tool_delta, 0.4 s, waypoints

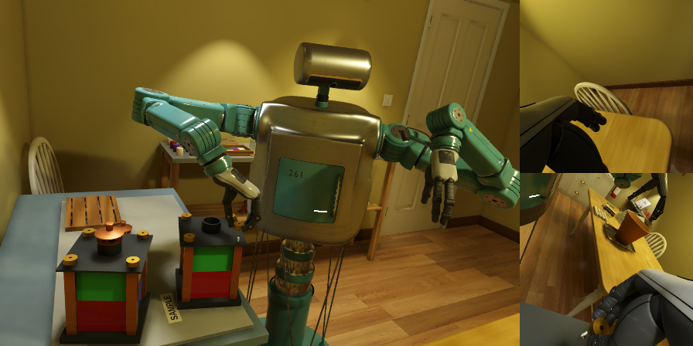R -4 374 801, 0 100 0, 99 0 -17, 17, tips 14 27 124, 25 58 126, 6 60 125. L 433 285 801, 0 100 0, 16 0 99, 96, tips 15 12 123, 21 -106 124, 4 -106 125. Base. Camera 1384, 3 29 96, 99 -11 0

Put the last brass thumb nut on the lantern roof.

R500500509500499501485t502511497i498493498m500495498 L500500500 B500500500
